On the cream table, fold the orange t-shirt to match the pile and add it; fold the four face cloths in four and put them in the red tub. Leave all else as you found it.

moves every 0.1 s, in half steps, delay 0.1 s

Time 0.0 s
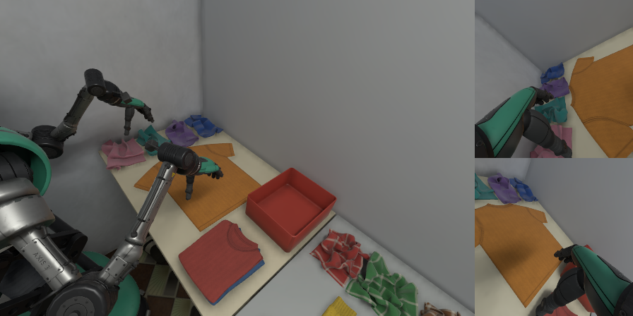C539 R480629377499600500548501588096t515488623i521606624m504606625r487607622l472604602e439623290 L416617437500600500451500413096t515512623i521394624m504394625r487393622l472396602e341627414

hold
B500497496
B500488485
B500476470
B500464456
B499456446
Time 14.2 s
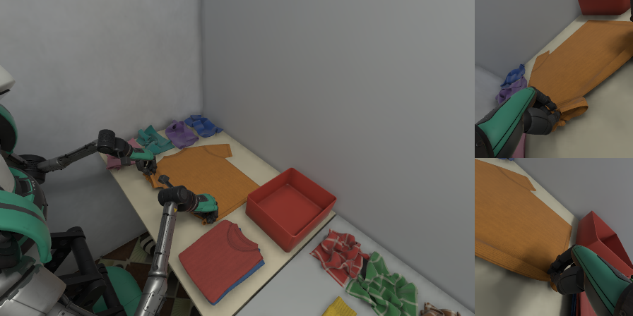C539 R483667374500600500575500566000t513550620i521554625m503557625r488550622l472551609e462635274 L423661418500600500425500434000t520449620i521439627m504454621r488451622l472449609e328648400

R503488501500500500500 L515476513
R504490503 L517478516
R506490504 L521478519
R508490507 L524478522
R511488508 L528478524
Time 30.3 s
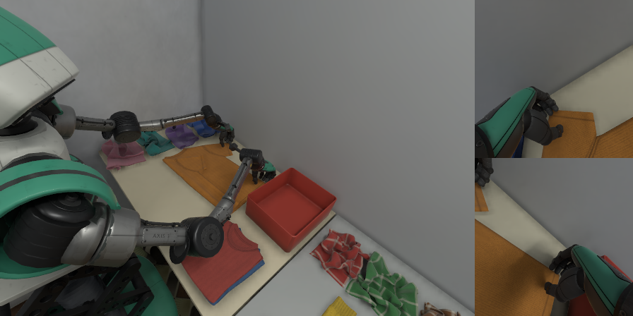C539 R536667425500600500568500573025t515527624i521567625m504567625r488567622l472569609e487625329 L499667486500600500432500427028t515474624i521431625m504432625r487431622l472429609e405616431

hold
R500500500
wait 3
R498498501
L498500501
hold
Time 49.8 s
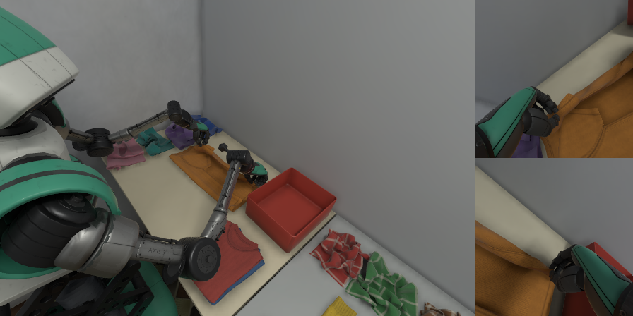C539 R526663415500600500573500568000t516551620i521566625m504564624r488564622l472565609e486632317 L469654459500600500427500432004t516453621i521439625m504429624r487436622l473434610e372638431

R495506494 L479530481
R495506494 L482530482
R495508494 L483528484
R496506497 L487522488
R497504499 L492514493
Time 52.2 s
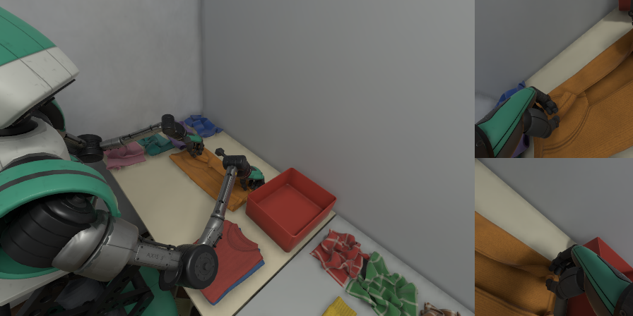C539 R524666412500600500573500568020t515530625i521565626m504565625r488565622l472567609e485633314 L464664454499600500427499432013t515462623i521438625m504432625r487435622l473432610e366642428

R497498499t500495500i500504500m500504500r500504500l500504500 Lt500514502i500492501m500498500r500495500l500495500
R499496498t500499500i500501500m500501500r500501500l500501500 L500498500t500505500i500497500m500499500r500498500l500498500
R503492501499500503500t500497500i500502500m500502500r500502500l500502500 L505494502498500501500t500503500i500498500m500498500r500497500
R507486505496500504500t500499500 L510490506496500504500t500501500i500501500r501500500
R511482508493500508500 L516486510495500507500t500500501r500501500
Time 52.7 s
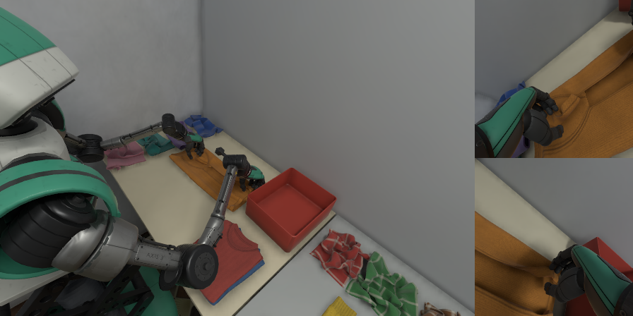C539 R524664413498600499573502568027t515526624i521568626m504568625r488568622l472570609e485633316 L465663455498600499427498432029t515475624i521431625m504431625r487430622l473429610e367641428

R513480509491500509500m500499500 L517484512493500508500t500499500i499500500r500502500l500502500
R516476510491500509500t500501500m500499500r500499500 L519482511491500509500t501494499i500502500m500502500r500503500l500503500
R513476512491500509500 L519482511491498509500t500498500i500501500m500501500r500501500l500501500
R509480509493500508500 L515484508493500508500m500501500
R507486505496500504500 L510488506496500504500r500499500
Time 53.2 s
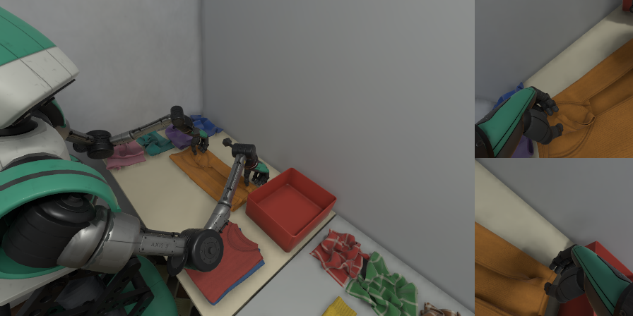C539 R527659415490599491572513568026t515526624i521568626m504567625r488568622l472571609e487627323 L469659457491599492428488432025t515473624i521433625m504432625r488433622l473430610e377637431

Lt500501500
L502498499498500501500
hold
hold
hold
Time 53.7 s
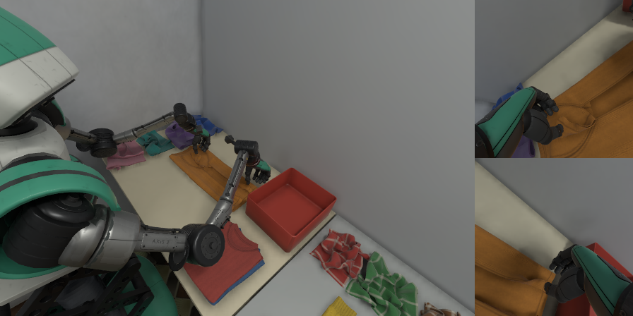C539 R527659415490599491572514568026t515526624i521568626m504567625r488568622l472571609e488627324 L470659457490599490428486432026t515474624i521433625m504432625r488432622l473430610e378637431

R499496498500498500500 L499506503t500499500i500501500m500501500r500501500l500501500
R497492495500496500500 L501512506499500503500t500498500i500502500m500502500r500502500l500502500
R494486492502492499500 L502522508496498504500t500495499i500503500m500501500
R493484490503488496500 L504526509494498505500t500498500i500502500m500502500r500502500
R490482489503486496500 L504526507494500505500t500497500i500502500
R488482486504486498500 L503520505t500501500i500500499
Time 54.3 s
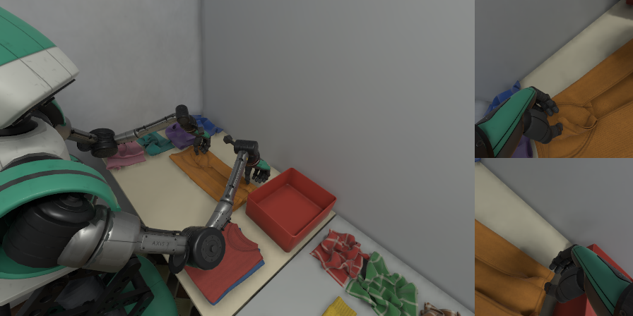C539 R526656413492599491568512572026t515526624i521568626m504567625r488568622l472571609e489627321 L470663459486598487429481432021t515470624i521436625m504434625r488434622l472432610e380636431

R483484479504486498500 L497512499499500503500t500501500i500499500
R480484474504484498500e507502461 L489508492i500499500
R477486471504484498500 L484504486
R476488470504482498500 L480502483
R477492471504484498500 L480500483
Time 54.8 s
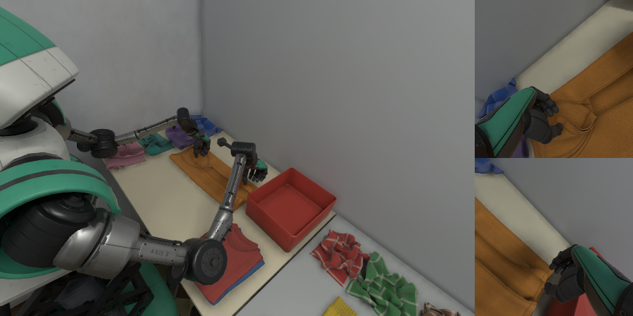C539 R521652408495600493558508581026t515526624i521568626m504567625r488568622l472571609e490628312 L469666458485598486429480433021t515471624i521435625m504435625r488435622l472432610e378638430

R479494475504484498500 L480500483
R479496477504484498500 L480500483
R481496476504484498500 L479500481
R481496476504486498500 L477498480
R480498478504486498500 L476500478
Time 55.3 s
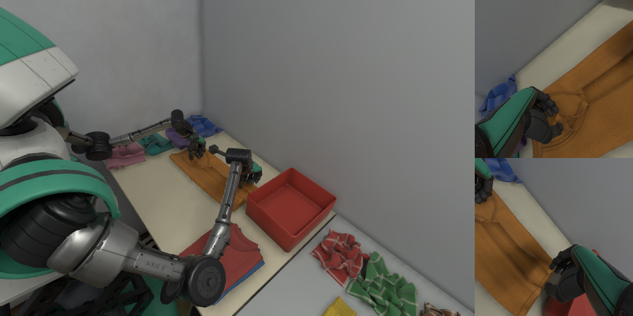C539 R516651401498600496546504589026t515526624i521568626m504567625r488568622l472571609e489629303 L464666453485598486429480432021t515471624i521435625m504435625r488435622l472432610e372640429

R481498480502486499500 L476500478
R484496481502486499500 L477500480
R486498480502486499500 L479498481
R484498481503486501500 L479498481
R484498481503486501500 L480500483
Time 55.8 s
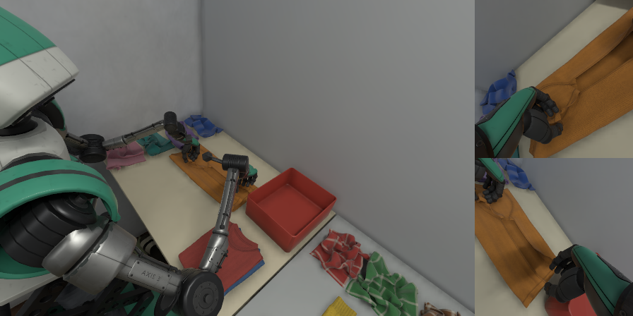C539 R512651397500600498535501594026t515526624i521568626m504567625r488568622l472571609e489629295 L458666448485598486429480433021t515471624i521435625m504435625r488435622l472432610e367642427

R487498482503486501500 L481500485
R488500484502488499500 L485500487
R488500486500488500500 L489498487t500501500r500499500
R489500487500486500500 L495492489502504499500
R491500487500484500500t500499500m500501500r500501500 L496482488503508496500t500502500i500498500m500498500r500498500l500499500
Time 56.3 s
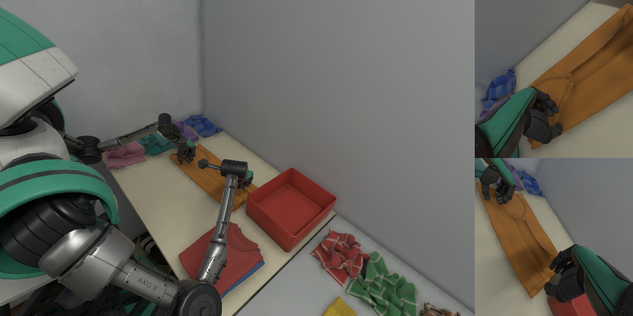C539 R509651393500600500524500597026t515526624i521568626m504567625r488568622l472571609e488628290 L454666445485598486429480433022t515472624i521435625m504435625r488434622l472432610e364643426

R491502487500484500500 L499470485505514493500
R491502487500484500500t500498500i500501500m500502500r500502500l500502500 L502460481507518492500t500502500i500497500m500497500r500497500l500497500
R491504487500486500500 L504456480508520489500t500502500r500498500
R492504488500488500500t500498500i500502500m500502500r500502500 L506456481508520489500t500502500i500498500m500498500r500498500
R494504492500490500500t500499500 L504466485506518490500
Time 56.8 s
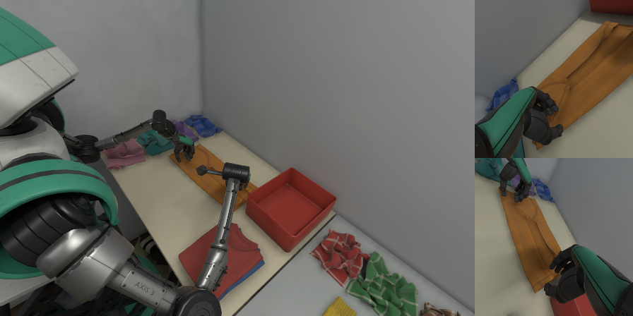C539 R506651389500600500511500599029t515524624i521569626m504569625r488570622l472572609e488627287 L454658441491599494419489442027t515474624i521432625m504432625r488431622l472429610e362642428

R497502495500492500500 L504476489504512494500
L500488496
L502494499
hold
hold
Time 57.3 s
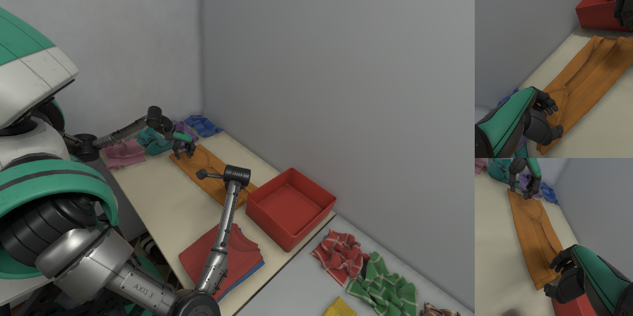C539 R506652388500600500506500600031t515524624i521570626m504570625r488571622l472572609e488627286 L455653439494600497415493448029t515475624i521431625m504431625r488431622l472429610e361642428

hold
R498498501
R496498504 B500497500
R491500509 B500494500
R488500513 B500491500
R485500514 B500489500
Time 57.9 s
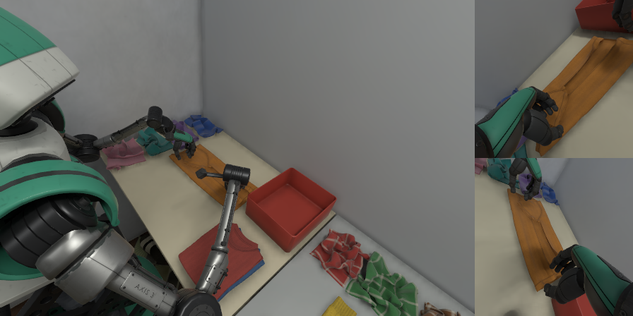C539 R506652389500600500506500600031t515524624i521570626m504570625r488571622l472572609e489628286 L457653438494600496415493448029t515475624i521431625m504431625r488431622l472429610e363642427

R480500519 B500487500
R479500521 B500486500
R479500521 B500485500
R478498524 B500484500
R479498521 B500484500
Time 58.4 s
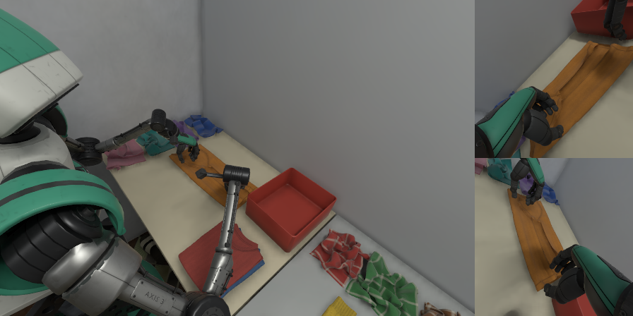C539 R506652389500600500506500600031t515524624i521570626m504570625r488571622l472572609e494630286 L461653432494600496415493448029t515475624i521431625m504431625r488431622l472429610e367642421

R481500521 B500485500
R482500518 B500487500
R487498515 B500490500
R489498510 B500493500
R492500506 B500495500
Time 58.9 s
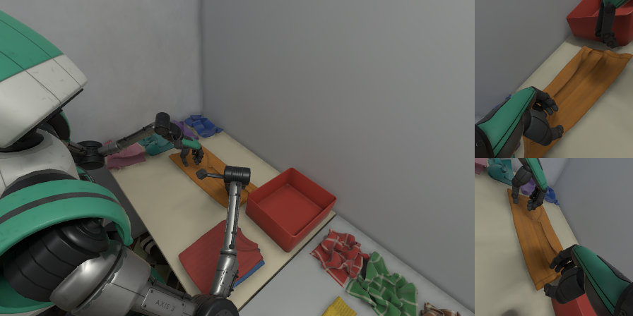C539 R506652388500600500506500600031t515524624i521570626m504570625r488571622l472572609e497631285 L465653428494600497415493448029t515475624i521431625m504431625r488431622l472429610e371642417

hold
hold
hold
hold
L506498499500502500500
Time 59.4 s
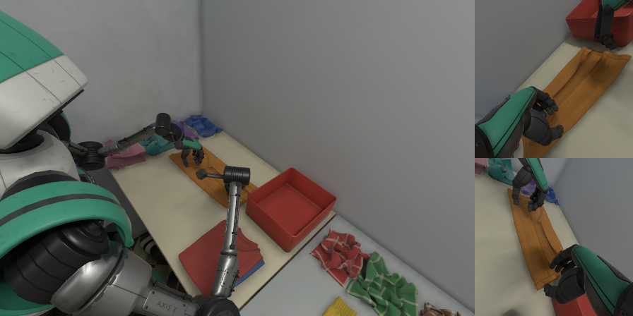C539 R506652388500600500506500600031t515524624i521570626m504570625r488571622l472572609e498631285 L466653428494600496415493448029t515475624i521431625m504431625r488431622l472429610e372642417

L514498497500506500500
R500500500500498500500 L527496496500512500500
R498502501499496498500 L538494495500516500500
L549492491500522500500
R498500501501496497500 L557492489500526500500
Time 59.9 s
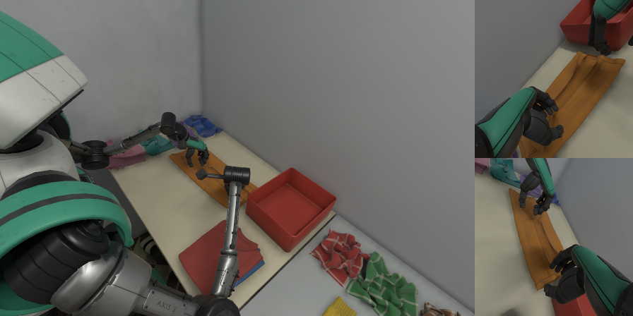C539 R506652388501600500504500600031t515524624i521570626m504570625r488571622l472572609e498631285 L473652426493600497410493458029t515475624i521431625m504431625r488431622l472429610e378641418

R498500501501496497500 L566490489499528498500
R498502501499496498500 L571490489499530498500
R498504501499496498500 L574490488499530498500
R500504500501496497500 L574492488499530498500
R500504500501494497500 L573492486499528498500
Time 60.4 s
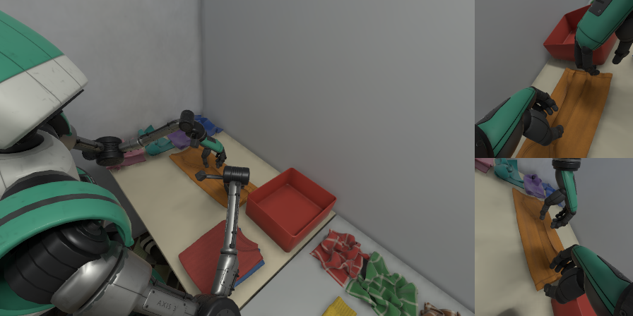C539 R505653389503600500501500600031t515524624i521570626m504570625r488571622l472572609e498631285 L491650424493600498402492482029t515475624i521431625m504431625r488431622l472429610e394635419

R500502500 L572494487502528499500
R498502501501496497500 L567494487501526497500e553464503
R498504501500496496500 L563498487499522498500e546458511
R498508501 L559504488499518498500e541452515
R501510502500498496500 L560512486500516500500l500499500e543458505
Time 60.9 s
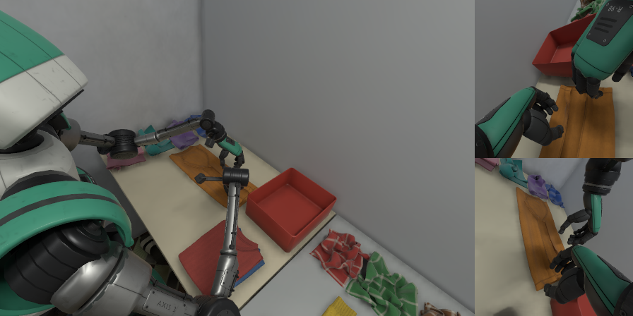C539 R505654389506600500497500600031t515524624i521570626m504570625r488571622l472572609e498631285 L508650420492600500400492503029t515475624i521431625m504431625r488431622l472429610e407625420

R503514501500498496500 L563518487502516499500e547466488
R502520499499498494500 L564528484500516500500t500501500r500499500
R503522501501498493500 L564532484499516498500
R503522501501498493500 L559536484500516500500i500499500m500499500
R503520501501498493500 L553534485500514500500
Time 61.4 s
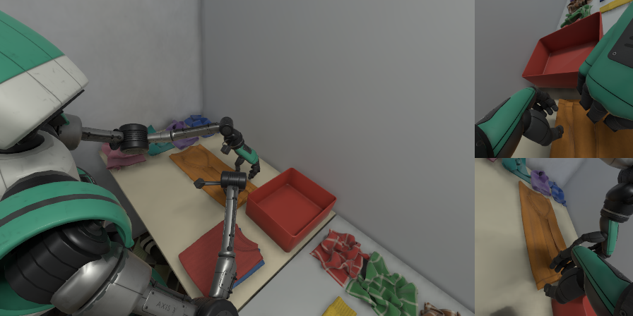C539 R506659389511599500495500600031t515524624i521570626m504570625r488571622l472572609e497632284 L523657417491600501402491517030t514476624i521431625m504431625r488430622l472428610e421616414

R503518501500498496500 L547532486500510500500e548454467
R503514501501498497500 L535524489501506497500e538460477
R501510502501498497500 L522516496501504497500e524468481
Le513486489
L503502501
